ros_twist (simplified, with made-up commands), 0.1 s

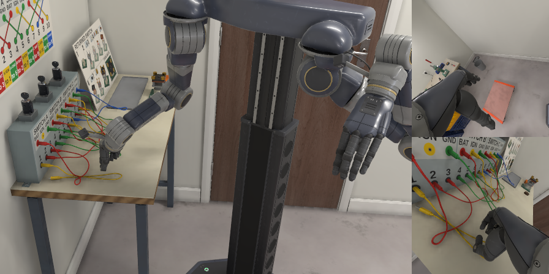R 245 -427 33, 17 -14 -97, -65 -76 0, 6, tips 17 31 106, 18 61 108, 6 43 74, -10 40 66, -21 39 59. L 265 367 406, 0 0 -100, -100 0 0, 96, tips 15 12 123, 21 -106 124, 4 -106 125, -13 -107 122, -28 -104 102. Base. Camera 1074 550 885, -72 -48 -50, -58 81 5

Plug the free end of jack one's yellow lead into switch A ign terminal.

right_twist: {linear: {x: -0.002, y: 0.004, z: -0.115}, angular: {x: 0.01, y: 0.03, z: -0.06}}
right_gripper: {position: 0.001}
right_thumb: {thumb_x: 0.000, thumb_y: 0.000, thumb_z: 0.000}
right_index: {index_x: 0.000, index_y: 0.000, index_z: 0.000}
right_middle: {middle_x: 0.000, middle_y: 0.000, middle_z: 0.000}
right_ring: {ring_x: 0.000, ring_y: 0.000, ring_z: 0.000}
right_little: {little_x: 0.000, little_y: 0.000, little_z: 0.000}
left_twist: {linear: {x: 0.000, y: 0.000, z: 0.000}, angular: {x: 0.00, y: 0.00, z: 0.00}}
left_gripper: {position: 0.096}
left_thumb: {thumb_x: 0.000, thumb_y: 0.000, thumb_z: 0.000}
left_index: {index_x: 0.000, index_y: 0.000, index_z: 0.000}
left_middle: {middle_x: 0.000, middle_y: 0.000, middle_z: 0.000}
left_ring: {ring_x: 0.000, ring_y: 0.000, ring_z: 0.000}
left_little: {little_x: 0.000, little_y: 0.000, little_z: 0.000}
cmd_vel: {linear: {x: 0.000, y: 0.000}, angular: {z: 0.00}}
